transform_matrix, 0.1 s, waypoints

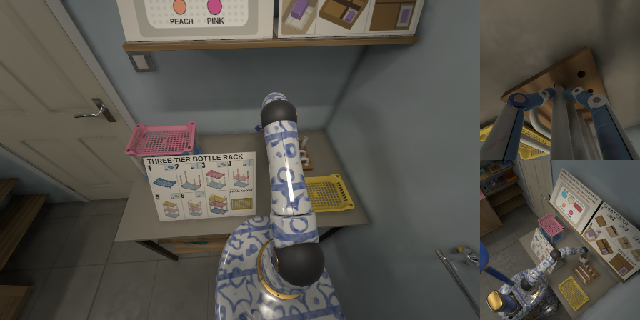R 613 -146 60, -6 -19 -98, 43 -89 14, 15, tips 0 -17 147, 12 7 146, -13 8 147. Base. Camera 14 140 787, 59 -9 -80, -15 -99 0
matrix: 0.903 0.426 -0.065 0.613 0.408 -0.894 -0.188 -0.146 -0.138 0.143 -0.980 0.060; gripper: 0.015; thumb: 0.000 -0.017 0.147; index: 0.012 0.007 0.146; middle: -0.013 0.008 0.147
base: 0.000 0.000 0.000

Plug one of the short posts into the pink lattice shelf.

matrix: 0.902 0.427 -0.068 0.612 0.408 -0.892 -0.193 -0.146 -0.143 0.146 -0.979 0.077; gripper: 0.000; thumb: 0.000 -0.007 0.142; index: 0.001 0.001 0.140; middle: -0.002 0.000 0.140
